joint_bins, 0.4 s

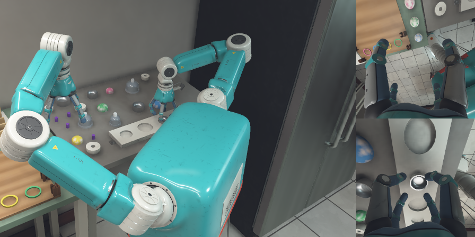R joints 87 112 -92 136 -82 73 115, 292 -419 49, 0 0 -100, -27 96 0, 55, tips 0 -34 123, 33 0 123, 0 34 123, -34 0 124. L joints 118 42 -67 85 -62 107 -15, 411 75 301, 0 0 -100, 0 -100 0, 126, tips 0 73 123, 73 0 123, 0 -73 123, -73 0 123. Torso joints 358. Base. Camera -249 913 1023, 27 -78 -57, -91 -39 10

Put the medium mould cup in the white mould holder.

138 93 121 68 138 134 103 152 128 127 128 129 128 128 128 129 128 127 128 128 128 128 128 129 128 128 128 255 128 128 128 128 128 128 128 128 128 128 128 128 129 128 128 128
